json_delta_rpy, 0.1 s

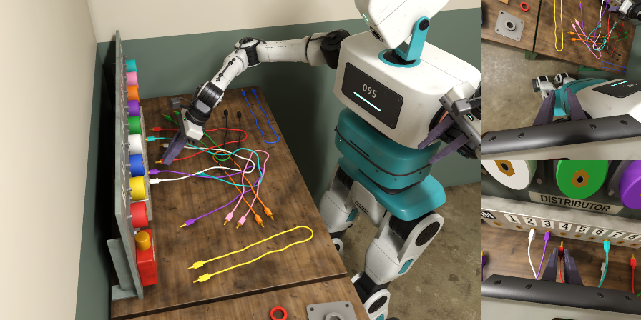R 587 -352 71, 55 -17 -82, -29 -96 0, 14. L 164 221 339, 3 -41 -91, 4 -91 41, 28. Base. Camera 896 659 953, -37 -66 -65, -87 49 0

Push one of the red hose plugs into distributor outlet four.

{"right": {"position": {"x": 7.9, "y": -2.1, "z": -1.1}, "rotation": {"roll": 0.0, "pitch": 0.0, "yaw": -0.5}, "grip": 0.00}}
